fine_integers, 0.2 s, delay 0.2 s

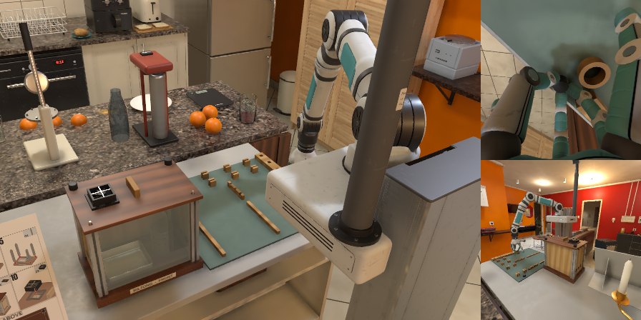R 539 -243 27, 0 0 -100, 100 -3 0, 16, tips 0 -16 146, 95 -31 142, 10 13 147, -9 13 146, -96 -31 142. Base. Camera -428 679 935, 70 -47 -53, -53 -84 5
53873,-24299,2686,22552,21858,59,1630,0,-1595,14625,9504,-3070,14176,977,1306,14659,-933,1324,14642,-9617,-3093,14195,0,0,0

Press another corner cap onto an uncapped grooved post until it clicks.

53855,-24249,2888,22552,21857,58,170,0,-18,13715,8868,-2927,14557,84,140,13905,-133,124,13842,-9373,-3048,14298,-1,-1,-1
